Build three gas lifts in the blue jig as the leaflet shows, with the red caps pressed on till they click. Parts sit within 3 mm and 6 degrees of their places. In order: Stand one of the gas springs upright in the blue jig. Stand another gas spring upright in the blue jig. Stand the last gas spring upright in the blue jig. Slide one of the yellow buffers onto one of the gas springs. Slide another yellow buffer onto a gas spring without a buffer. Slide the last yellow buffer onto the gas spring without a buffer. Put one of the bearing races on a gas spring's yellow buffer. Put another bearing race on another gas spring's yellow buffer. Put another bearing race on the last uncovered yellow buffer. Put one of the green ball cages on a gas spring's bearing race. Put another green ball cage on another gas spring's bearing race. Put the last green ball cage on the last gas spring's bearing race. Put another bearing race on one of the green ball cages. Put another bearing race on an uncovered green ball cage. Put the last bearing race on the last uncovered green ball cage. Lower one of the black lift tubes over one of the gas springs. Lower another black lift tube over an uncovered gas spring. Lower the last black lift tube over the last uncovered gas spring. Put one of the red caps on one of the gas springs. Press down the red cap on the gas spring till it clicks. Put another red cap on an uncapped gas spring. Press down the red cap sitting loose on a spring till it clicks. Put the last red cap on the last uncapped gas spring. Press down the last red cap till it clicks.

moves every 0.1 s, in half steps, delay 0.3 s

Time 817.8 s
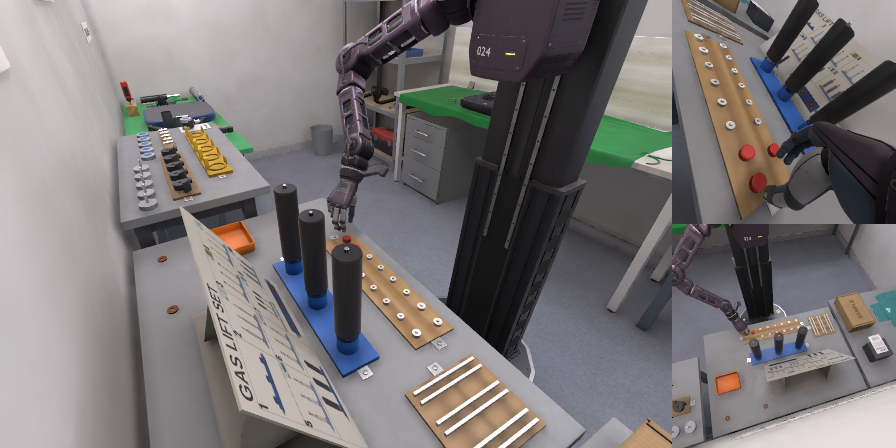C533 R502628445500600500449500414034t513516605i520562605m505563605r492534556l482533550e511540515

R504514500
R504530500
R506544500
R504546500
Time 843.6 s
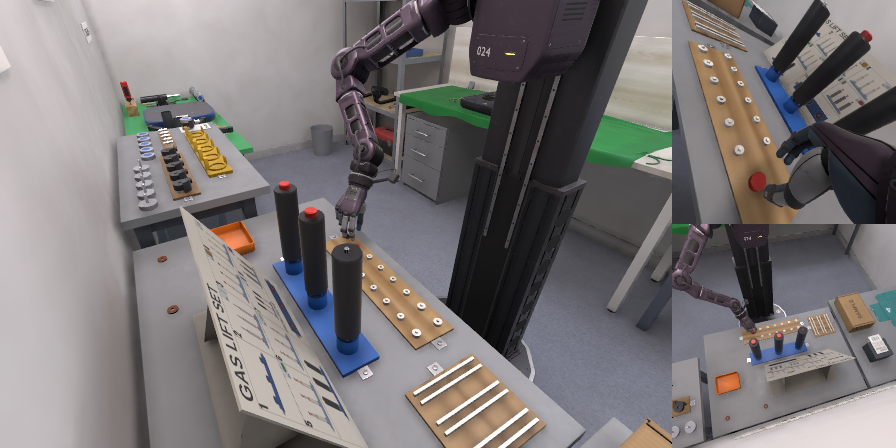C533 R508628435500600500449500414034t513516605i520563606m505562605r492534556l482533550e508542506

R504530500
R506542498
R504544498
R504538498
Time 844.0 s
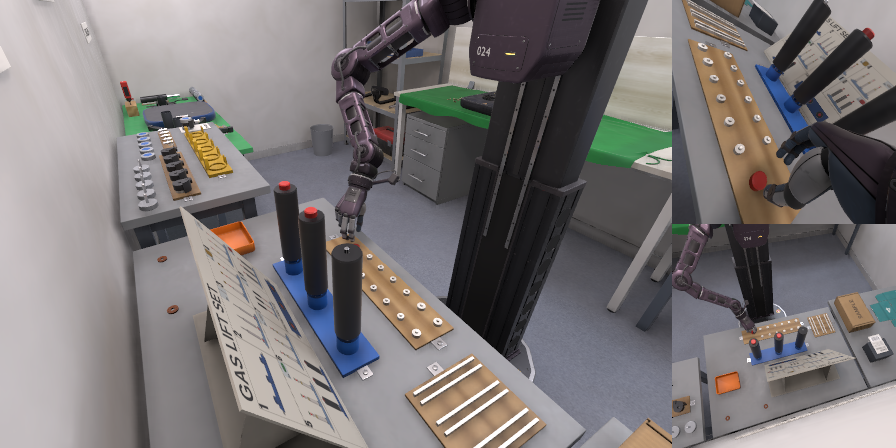C533 R508631435500600500449500414034t513516605i520563606m505562605r492534556l482533550e509543505

R502526500t500507500i500494500m500495500
R502514500
R502506498i500494500m500495500
Rt500506500i500493500m500495500
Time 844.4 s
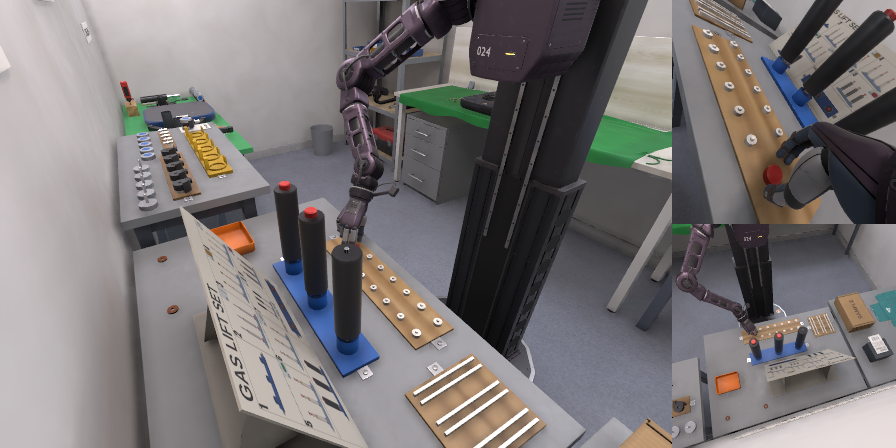C533 R509639435500600500449500414032t513517605i520562606m505562605r492534556l482533550e512548503

Ri500494500m500495500
Rt500501500i500497500m500495500
Rt500504499i499497499m500499500
R500500500t501510497i499495498m500498498r500500498l500500499
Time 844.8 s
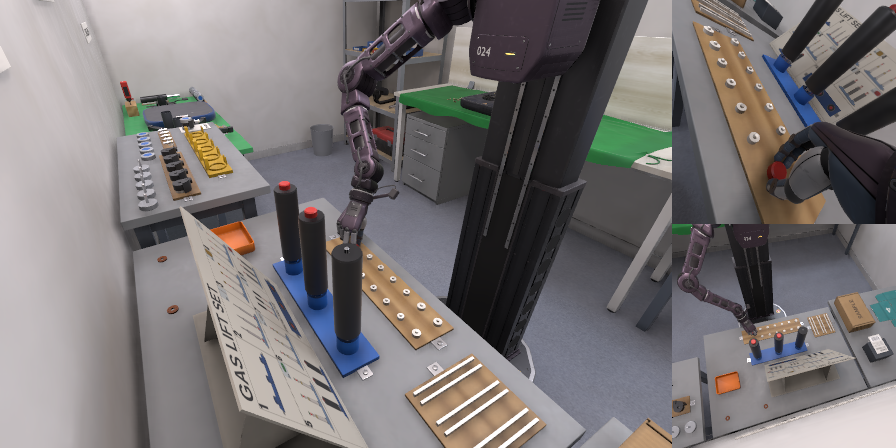C533 R509640435500600500449500414019t513523605i520554606m505555606r492534556l482533550e513549503

Rt501513496i499495498m500497498l500500498
Rr500500497
R502490498i499493498m500495498l501500498
R502476498r500500498l501500498
R500454494r500500498
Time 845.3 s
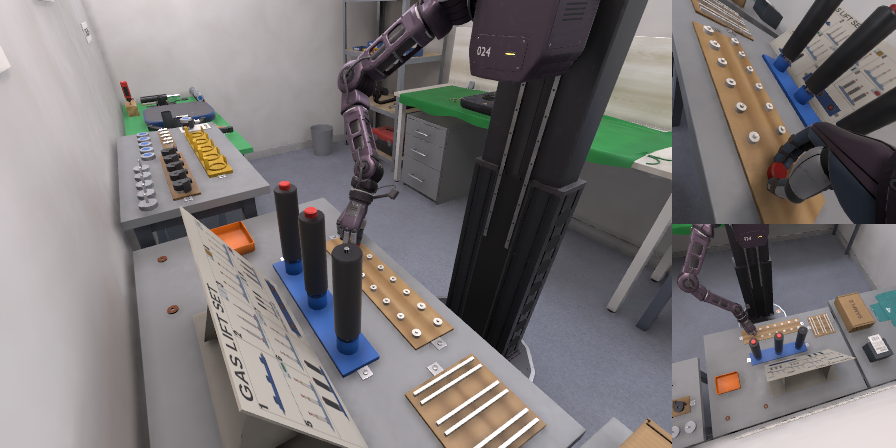C533 R509640435500600500449500414018t513525605i520554606m505555605r492534554l482533549e513549503

R500432486e472458505
R499416470r500500498l500500498e464450495
R498410452
R496406436
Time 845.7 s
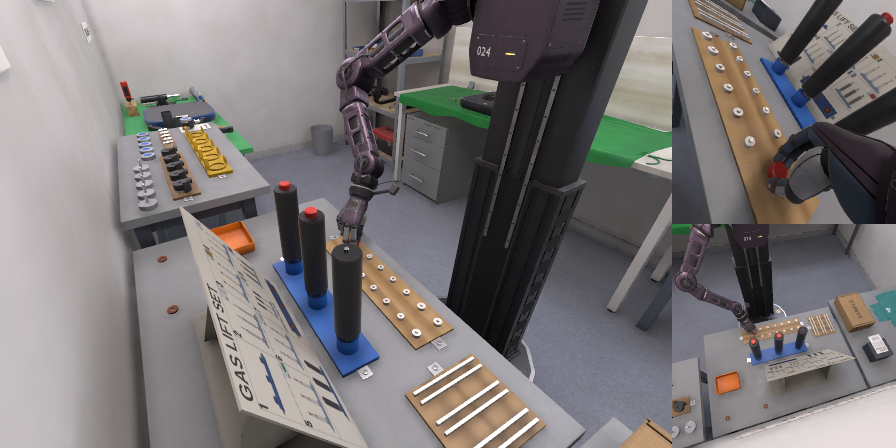C533 R508631434500600500449500414017t513525604i520554606m505555605r492534551l483533546e509544504

R494406430m500495499r500500498l500501498
R494408428e466454451
R495408426
R495410424
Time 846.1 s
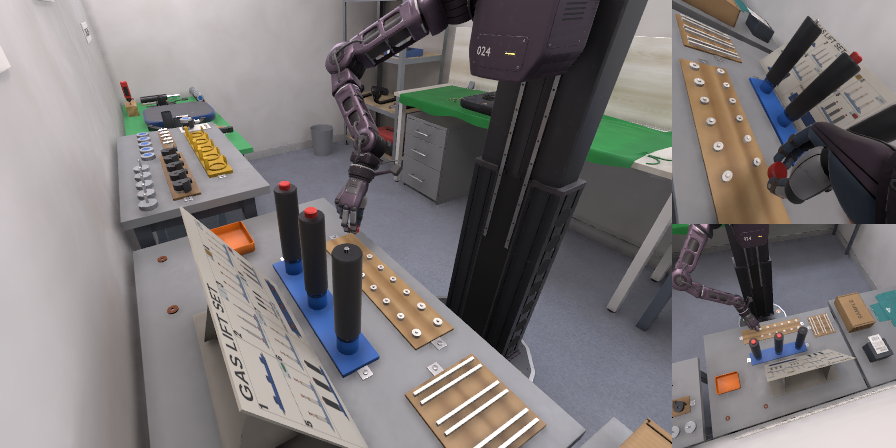C533 R507613423500600500449500414017t513525604i520554606m505555605r492534550l482533544e502535499

R495412420500498500500m500495498r500501499l500501500
R495418416
R493426410e485454421
R493434404
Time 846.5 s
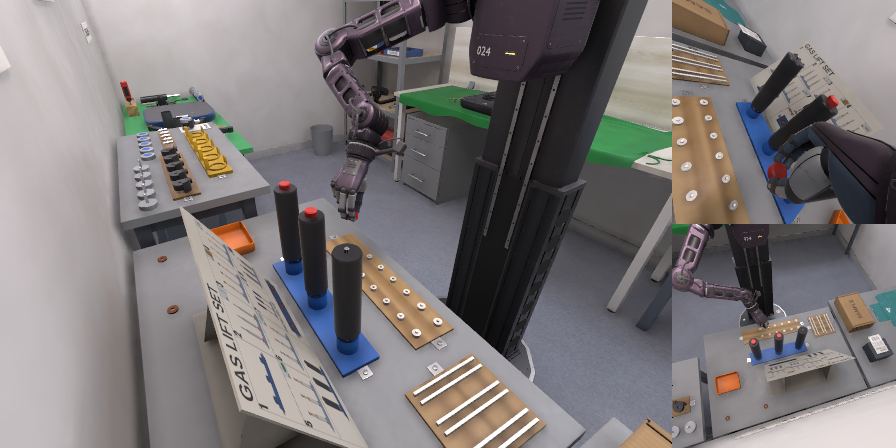C533 R506597410500600500449500414017t513525604i520554606m505555605r492534548l482534543e497526487

R494442398
R494452394r500501499l500501499
R494460392
R494468392
